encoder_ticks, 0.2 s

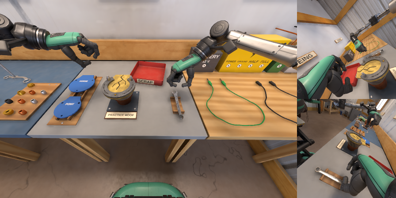R joints 106 48 -89 86 129 -78 -49, 512 -130 89, -21 1 -98, 1 100 1, 10, tips 17 28 105, 18 63 106, 6 44 73, -10 40 64, -21 39 58. L joints 84 68 -57 93 139 -61 -58, 554 207 187, 17 -50 -85, -26 81 -53, 10, tips 17 -28 105, 18 -63 106, 6 -43 73, -10 -40 65, -22 -39 59. Torso joints 170. Base. Head 0 34. Camera 184 0 371, 68 0 -73, 0 -100 0
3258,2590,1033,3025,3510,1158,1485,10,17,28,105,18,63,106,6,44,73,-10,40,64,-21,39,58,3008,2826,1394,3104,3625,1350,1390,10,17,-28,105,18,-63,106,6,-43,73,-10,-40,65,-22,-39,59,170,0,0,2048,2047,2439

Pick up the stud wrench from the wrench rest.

3245,2593,1009,3031,3508,1187,1466,15,18,25,107,17,69,108,6,44,74,-10,40,67,-21,39,59,3005,2825,1393,3103,3625,1351,1388,15,18,-25,107,17,-69,108,6,-43,74,-10,-40,66,-21,-39,59,171,0,0,2048,2048,2439
